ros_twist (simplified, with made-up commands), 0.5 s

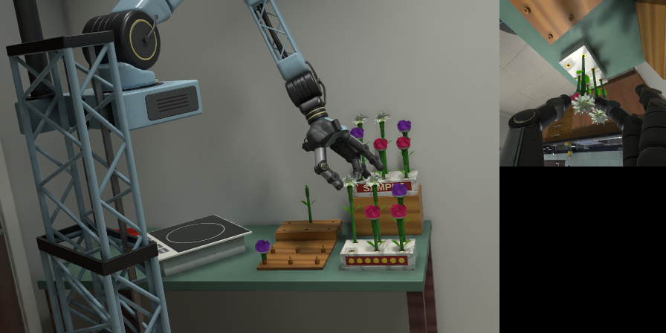R 565 -190 230, -3 -47 -88, 99 -11 2, 40, tips 0 -33 176, 30 99 174, 0 31 178, -30 101 173. Camera -715 -1321 666, 63 75 -21, 74 -66 -13

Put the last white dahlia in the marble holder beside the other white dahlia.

twist: {linear: {x: 0.001, y: 0.000, z: -0.005}, angular: {x: 0.00, y: 0.00, z: 0.00}}
gripper: {position: 0.048}
thumb: {thumb_x: 0.000, thumb_y: -0.020, thumb_z: 0.003}
index: {index_x: 0.000, index_y: 0.000, index_z: 0.000}
middle: {middle_x: 0.000, middle_y: 0.024, middle_z: 0.005}
ring: {ring_x: 0.000, ring_y: 0.000, ring_z: 0.000}
